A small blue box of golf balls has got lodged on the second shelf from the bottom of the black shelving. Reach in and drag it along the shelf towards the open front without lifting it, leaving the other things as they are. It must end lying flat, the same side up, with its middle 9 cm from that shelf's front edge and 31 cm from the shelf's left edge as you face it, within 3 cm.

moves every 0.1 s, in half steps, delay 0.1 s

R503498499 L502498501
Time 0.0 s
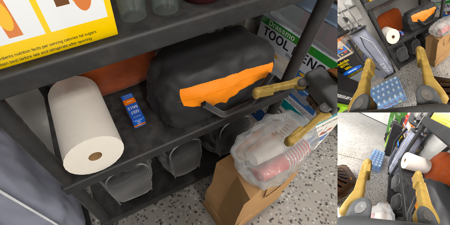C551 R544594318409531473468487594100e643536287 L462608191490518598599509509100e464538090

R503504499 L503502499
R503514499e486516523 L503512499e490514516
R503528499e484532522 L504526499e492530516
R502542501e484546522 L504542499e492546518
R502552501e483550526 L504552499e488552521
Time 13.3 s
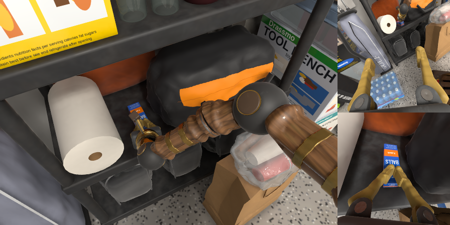C551 R472661365479549585597501523000e541581313 L462643191490518598599509509100e464573090

R517506471
R514506480
hold
R508506493
hold
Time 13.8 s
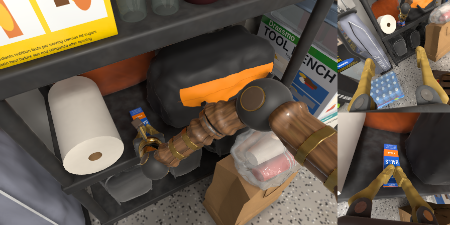C551 R474661361479549585597501523000e542580314 L462643191490518598599509509100e464573090

hold
hold
R506498497493496496540
R507488492487494495540
R511474488480492491540
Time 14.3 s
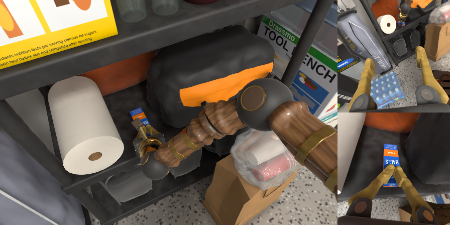C551 R474661360479551583597500525012e543579315 L462643191490518598599509509100e464573090

R513460482474488489540
R515454470469486489522
R520458458468486488500
R527466446468486488500
R533470436468486488500
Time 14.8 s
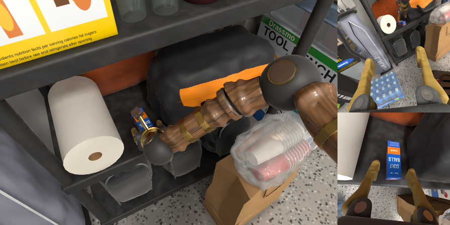C551 R476654355477567570595499533066e553571318 L462643191490518598599509509100e464573090

R538476427468486488500
R539480425470486487500
R533486436478490490500
R526492455485494494500
R517496475490498497500
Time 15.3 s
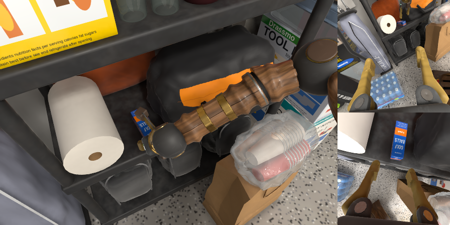C551 R483648339477583550590500543066e565565321 L462643191490518598599509509100e464573090

R509498489
R505498496498500499500
hold
hold
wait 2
R504500500
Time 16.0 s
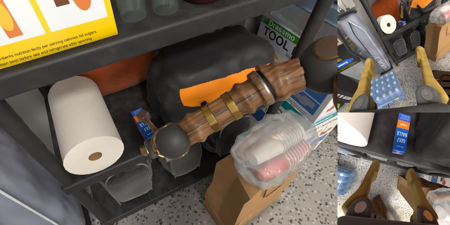C551 R485648337477585547590500544066e566565321 L462643191490518598599509509100e464573090

hold
hold
R504498500
hold
hold
hold
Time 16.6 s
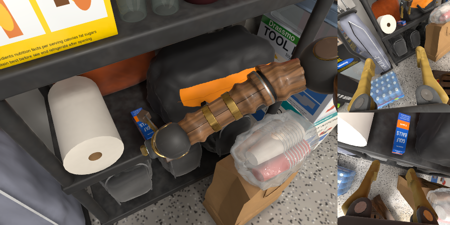C551 R485648337477585547590500544066e566565321 L462643191490518598599509509100e464573090

hold
hold
hold
hold
hold
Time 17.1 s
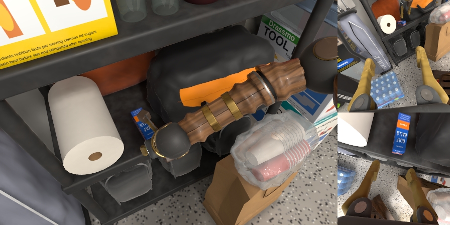C551 R485648337477585547590500544066e566565321 L462643191490518598599509509100e464573090

done
